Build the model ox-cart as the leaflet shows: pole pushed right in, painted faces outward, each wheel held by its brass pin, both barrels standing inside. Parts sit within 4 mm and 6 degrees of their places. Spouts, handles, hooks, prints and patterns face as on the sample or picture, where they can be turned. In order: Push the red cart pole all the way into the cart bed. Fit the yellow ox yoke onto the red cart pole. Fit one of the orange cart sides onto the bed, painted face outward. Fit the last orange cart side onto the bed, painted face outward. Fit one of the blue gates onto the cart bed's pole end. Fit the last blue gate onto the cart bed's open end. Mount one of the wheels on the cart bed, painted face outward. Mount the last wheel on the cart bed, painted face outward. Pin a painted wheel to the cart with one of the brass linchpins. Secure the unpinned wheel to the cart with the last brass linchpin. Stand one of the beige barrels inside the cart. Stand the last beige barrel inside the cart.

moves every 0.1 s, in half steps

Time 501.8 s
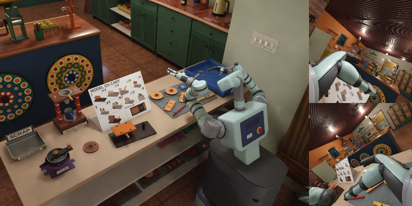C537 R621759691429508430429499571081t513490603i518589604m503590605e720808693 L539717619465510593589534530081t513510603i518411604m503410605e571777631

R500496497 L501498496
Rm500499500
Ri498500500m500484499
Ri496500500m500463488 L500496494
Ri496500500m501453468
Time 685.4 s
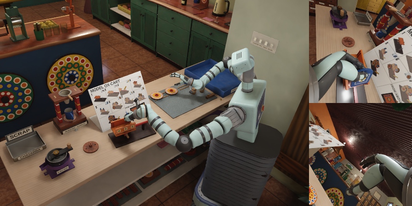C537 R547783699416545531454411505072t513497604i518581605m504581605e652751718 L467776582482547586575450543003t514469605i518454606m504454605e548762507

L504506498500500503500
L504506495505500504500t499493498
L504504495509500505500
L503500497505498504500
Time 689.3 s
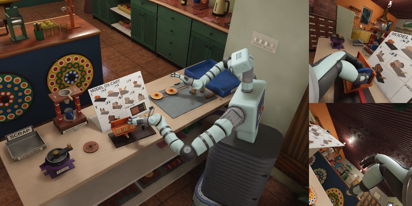C537 R547783699416545531454411505072t513497604i518581605m504581605e652751718 L473788585457550575587502548014t513474605i518447606m504447605e555776503

hold
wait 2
L503496497
L509490489
L514482480
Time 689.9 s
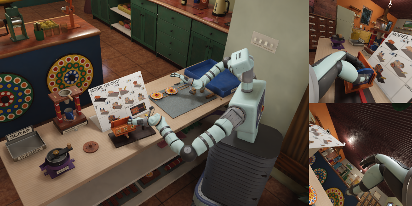C537 R547783699416545531454411505072t513497604i518581605m504581605e652751718 L473788584457550575587502549016t513475605i518446606m504446605e555776502

L518478473
L519476469t500495500i500505500m500503500
L512474468498498499500t500493500i500507500m500505500
L500476466495494496500t500493500i500507500m500505500
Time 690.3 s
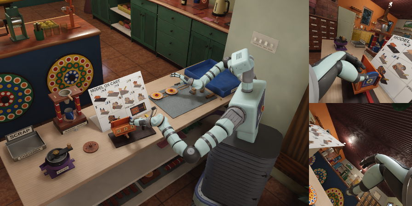C537 R547783699416545531454411504072t513497604i518581605m504581605e652751718 L476783577456550575587502549010t513472605i518449606m504448605e558771496

L482486453495490493500t500493499i500508499m500505499
L467498440494488492500t500494499i500507499m500505500e499472489
L468510451492488494500m500505500e496482499
L475514471495490496500t500497500m500505500
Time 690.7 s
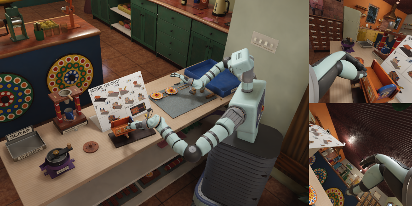C537 R547783699416545531454411505072t513497604i518581605m504581605e652751718 L471783567454555569583500555000t513466604i518456606m504454605e558766493

L486512488497494497500t500497499i499503499m500501499
L496508499t501488495i498509496m500503498
Lt501495498i499505498m500500499
Lt501496499i500504499
